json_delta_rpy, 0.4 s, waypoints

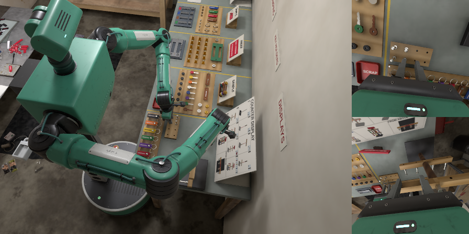R 588 -9 284, -21 0 -98, 1 -100 0, 50. L 398 190 92, 16 0 -99, 0 -100 0, 24. Base. Camera 538 -515 1299, -8 51 -85, 99 17 1

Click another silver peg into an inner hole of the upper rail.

{"right": {"position": {"x": 0.2, "y": 0.1, "z": 0.0}, "rotation": {"roll": -0.1, "pitch": 0.5, "yaw": 0.0}}, "left": {"position": {"x": -10.4, "y": 17.9, "z": -3.3}, "rotation": {"roll": 0.0, "pitch": 8.9, "yaw": -0.1}}, "base": {"forward": -0.1, "left": 0.2, "turn_left": 0.0}}
